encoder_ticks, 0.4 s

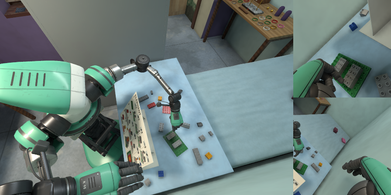R joints 111 18 -21 78 72 -114 -5, 522 -110 1257, 18 8 -98, 56 81 16, 96, tips 15 -12 123, 21 106 124, 4 106 125, -13 107 122, -28 104 102. L joints 80 72 -73 98 101 -51 -34, 556 291 793, 3 1 -100, -63 78 -1, 28, tips 15 -17 124, 15 -76 125, 6 -44 73, -10 -40 64, -22 -40 58. Torso joints 155. Base. Camera 605 -72 1697, -30 43 -85, 84 54 -3
3315,2249,1806,2940,2863,750,1991,96,15,-12,123,21,106,124,4,106,125,-13,107,122,-28,104,102,2958,2869,1213,3160,3195,1467,1661,28,15,-17,124,15,-76,125,6,-44,73,-10,-40,64,-22,-40,58,155,0,0,2048

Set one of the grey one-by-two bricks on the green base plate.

3315,2249,1806,2940,2863,750,1990,96,15,-12,123,21,106,124,4,106,125,-13,107,122,-28,104,102,2897,3010,1264,3162,3444,1257,1183,28,15,-17,124,15,-77,125,6,-44,74,-10,-41,65,-22,-40,59,155,0,0,2048
